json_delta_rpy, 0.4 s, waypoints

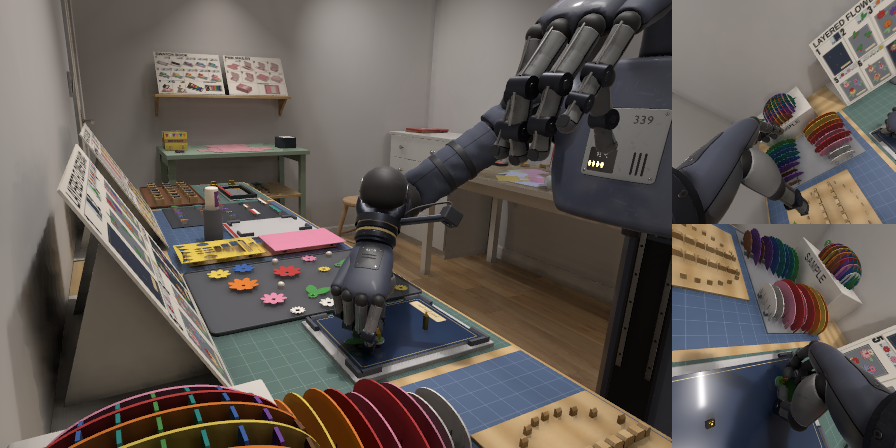R 572 -32 18, 0 0 -100, 72 69 0, 4, tips 17 33 107, 18 59 108, 7 44 67, -10 41 59, -21 40 54. L 563 206 315, 0 0 -100, -100 0 0, 96, tips 15 12 123, 21 -106 124, 4 -106 125, -13 -107 122, -28 -104 102. Base. Camera 896 445 345, -46 -85 -26, -88 48 2

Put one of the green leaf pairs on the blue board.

{"right": {"position": {"x": -0.9, "y": 0.1, "z": -5.5}, "rotation": {"roll": 0.0, "pitch": 0.2, "yaw": 0.1}, "grip": 0.00, "thumb": {"thumb_x": 0.3, "thumb_y": 1.0, "thumb_z": -1.0}, "index": {"index_x": 0.2, "index_y": -4.4, "index_z": -2.1}, "middle": {"middle_x": -0.1, "middle_y": 0.0, "middle_z": 0.5}, "ring": {"ring_x": 0.6, "ring_y": 0.5, "ring_z": 0.6}, "little": {"little_x": 0.3, "little_y": 0.0, "little_z": 0.7}}, "left": {"position": {"x": 0.1, "y": 0.1, "z": -0.1}}, "base": {"forward": 0.3, "left": 0.0, "turn_left": 0.0}}
